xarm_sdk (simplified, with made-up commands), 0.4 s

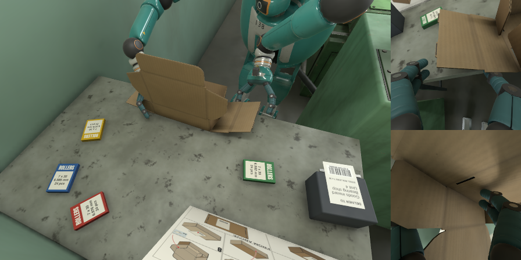R 615 -207 828, 31 62 -73, -91 40 -4, 90, tips 0 -54 145, 12 53 146, -12 53 147. L 413 87 829, 72 25 -65, 10 -96 -26, 105, tips 0 63 145, 12 -60 147, -12 -60 147. Base. Camera 920 217 1378, -45 -37 -81, -58 81 -5
right.set_servo_cartesian([614.6, -206.6, 827.9, -176.6, 43.3, -111.5])
right.set_gripper_position(606)
right.move_thumb(0.0, -53.9, 145.2)
right.move_index(11.5, 53.2, 146.3)
right.move_middle(-11.5, 53.2, 146.8)
left.set_servo_cartesian([412.6, 87.1, 828.6, -158.0, -45.5, -10.4])
left.set_gripper_position(711)
left.move_thumb(0.0, 62.7, 145.1)
left.move_index(11.5, -60.0, 146.5)
left.move_middle(-11.5, -59.7, 146.5)
base.move(0.0, 0.0, 0.0)

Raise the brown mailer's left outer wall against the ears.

right.set_servo_cartesian([609.6, -206.8, 804.8, -174.2, 42.0, -109.6])
right.set_gripper_position(646)
right.move_thumb(0.0, -54.2, 145.7)
right.move_index(11.5, 63.2, 146.5)
right.move_middle(-11.5, 53.5, 146.8)
left.set_servo_cartesian([420.9, 73.5, 840.2, -193.3, -43.2, 13.2])
left.set_gripper_position(650)
left.move_thumb(0.0, 54.6, 146.3)
left.move_index(11.5, -57.0, 147.5)
left.move_middle(-11.5, -56.7, 147.5)
base.move(0.2, 0.0, 0.0)
